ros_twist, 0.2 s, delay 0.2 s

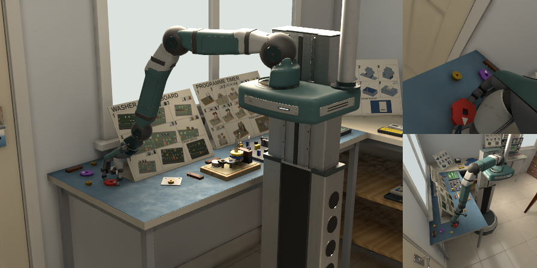R 322 -548 795, 17 3 -99, 18 -98 0, 29, tips 15 16 124, 15 78 126, 6 44 74. Base. Camera 1496 1144 1625, -66 -68 -31, -72 70 -1

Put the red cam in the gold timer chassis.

twist: {linear: {x: -0.001, y: -0.001, z: 0.045}, angular: {x: 0.00, y: 0.00, z: 0.00}}
gripper: {position: 0.014}
thumb: {thumb_x: 0.005, thumb_y: 0.010, thumb_z: -0.001}
index: {index_x: 0.000, index_y: 0.000, index_z: 0.000}
middle: {middle_x: 0.000, middle_y: 0.000, middle_z: -0.011}
cmd_vel: {linear: {x: 0.000, y: 0.000}, angular: {z: 0.00}}
